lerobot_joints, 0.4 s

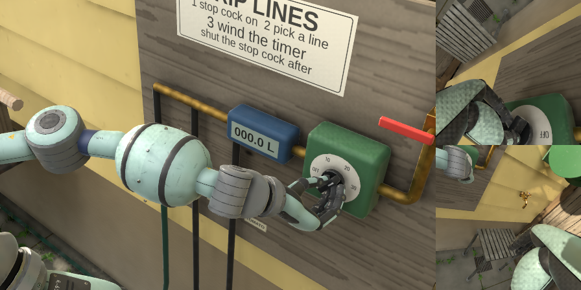R joints 110 44 -68 112 -98 103 -116, 495 -168 1203, 0 0 -100, 100 0 0, 96, tips 15 -12 123, 21 106 124, 4 106 125, -13 107 122. L joints 102 5 -104 43 48 -57 -72, 853 157 1132, 79 61 8, -38 38 84, 5, tips 18 -36 124, 20 -59 126, 5 -54 125, -12 -50 122. Torso joints 358. Camera 581 -496 1717, 9 80 -59, 99 -10 2
{"right_j1.pos": 110.4, "right_j2.pos": 43.9, "right_j3.pos": -68.4, "right_j4.pos": 111.8, "right_j5.pos": -98.3, "right_j6.pos": 103.4, "right_j7.pos": -115.5, "right_grip.pos": 100, "right_thumb_x.pos": 14.9, "right_thumb_y.pos": -12.0, "right_thumb_z.pos": 123.1, "right_index_x.pos": 21.1, "right_index_y.pos": 105.6, "right_index_z.pos": 124.2, "right_middle_x.pos": 3.9, "right_middle_y.pos": 106.3, "right_middle_z.pos": 125.3, "right_ring_x.pos": -12.6, "right_ring_y.pos": 106.7, "right_ring_z.pos": 121.6, "left_j1.pos": 101.9, "left_j2.pos": 5.4, "left_j3.pos": -103.5, "left_j4.pos": 43.1, "left_j5.pos": 48.5, "left_j6.pos": -57.4, "left_j7.pos": -71.9, "left_grip.pos": 5, "left_thumb_x.pos": 17.5, "left_thumb_y.pos": -35.9, "left_thumb_z.pos": 123.9, "left_index_x.pos": 19.9, "left_index_y.pos": -58.5, "left_index_z.pos": 126.3, "left_middle_x.pos": 5.2, "left_middle_y.pos": -53.8, "left_middle_z.pos": 124.7, "left_ring_x.pos": -12.4, "left_ring_y.pos": -50.4, "left_ring_z.pos": 121.8, "t1.pos": 358.4}

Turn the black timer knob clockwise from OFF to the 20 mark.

{"right_j1.pos": 110.5, "right_j2.pos": 44.0, "right_j3.pos": -68.3, "right_j4.pos": 111.9, "right_j5.pos": -98.3, "right_j6.pos": 103.4, "right_j7.pos": -115.5, "right_grip.pos": 100, "right_thumb_x.pos": 14.9, "right_thumb_y.pos": -12.0, "right_thumb_z.pos": 123.1, "right_index_x.pos": 21.1, "right_index_y.pos": 105.6, "right_index_z.pos": 124.3, "right_middle_x.pos": 3.9, "right_middle_y.pos": 106.3, "right_middle_z.pos": 125.3, "right_ring_x.pos": -12.6, "right_ring_y.pos": 106.7, "right_ring_z.pos": 121.6, "left_j1.pos": 102.3, "left_j2.pos": 6.2, "left_j3.pos": -103.8, "left_j4.pos": 46.2, "left_j5.pos": 47.5, "left_j6.pos": -58.8, "left_j7.pos": -69.8, "left_grip.pos": 7, "left_thumb_x.pos": 17.5, "left_thumb_y.pos": -34.8, "left_thumb_z.pos": 124.0, "left_index_x.pos": 19.7, "left_index_y.pos": -58.6, "left_index_z.pos": 126.4, "left_middle_x.pos": 5.2, "left_middle_y.pos": -55.0, "left_middle_z.pos": 124.8, "left_ring_x.pos": -12.4, "left_ring_y.pos": -50.8, "left_ring_z.pos": 121.8, "t1.pos": 358.3}
